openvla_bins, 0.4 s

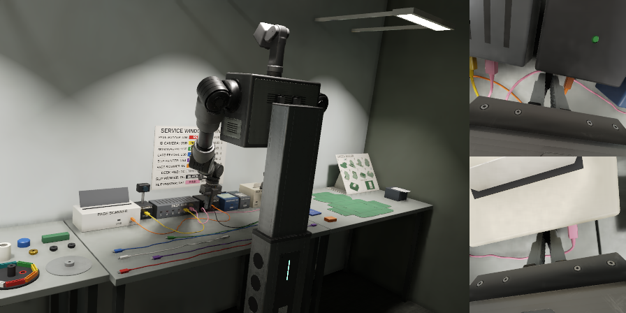R 176 257 2289, -27 88 39, 79 -3 62, 11. L -143 264 2082, -19 95 26, 78 -2 62, 11. Base. Camera 1436, 10 -98 -17

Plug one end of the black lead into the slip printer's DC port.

129 128 128 128 128 128 0 126 127 130 128 128 128 0 128 128 128
